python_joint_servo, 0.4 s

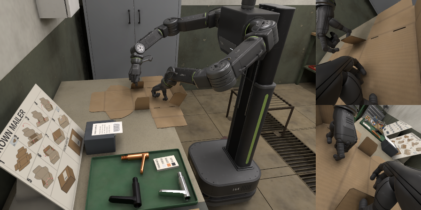R joints 77 29 -99 66 121 -42 -56, 594 -74 852, 2 7 -100, 27 96 7, 29, tips 13 11 91, 13 68 92, 5 37 62, -9 34 55, -18 32 50. L joints 65 33 -97 101 42 -43 40, 485 23 801, -1 0 -100, -71 71 0, 29, tips 13 -11 90, 13 -67 91, 5 -37 62, -8 -34 56, -17 -33 50. Torso joints 725. Base. Camera 704 1085 1398, -17 -85 -51, -98 18 2
right.servo_j([1.345, 0.501, -1.735, 1.150, 2.112, -0.728, -0.982])
right.gripper.move(0.029)
right.move_thumb(0.013, 0.011, 0.091)
right.move_index(0.013, 0.068, 0.092)
right.move_middle(0.005, 0.037, 0.062)
right.move_ring(-0.009, 0.034, 0.055)
right.move_little(-0.018, 0.032, 0.050)
left.servo_j([1.143, 0.584, -1.698, 1.759, 0.730, -0.752, 0.695])
left.gripper.move(0.029)
left.move_thumb(0.013, -0.011, 0.090)
left.move_index(0.013, -0.067, 0.091)
left.move_middle(0.005, -0.037, 0.062)
left.move_ring(-0.008, -0.034, 0.056)
left.move_little(-0.017, -0.033, 0.050)
torso.move(0.725)
base.move(0.000, 0.000, 0.000)

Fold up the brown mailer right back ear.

right.servo_j([1.284, 0.391, -1.764, 1.043, 2.114, -0.649, -0.972])
right.gripper.move(0.028)
right.move_thumb(0.013, 0.012, 0.090)
right.move_index(0.013, 0.069, 0.092)
right.move_middle(0.006, 0.037, 0.062)
left.servo_j([1.138, 0.571, -1.707, 1.735, 0.740, -0.751, 0.687])
left.gripper.move(0.036)
left.move_thumb(0.015, -0.010, 0.090)
left.move_index(0.011, -0.080, 0.094)
left.move_little(-0.018, -0.034, 0.049)
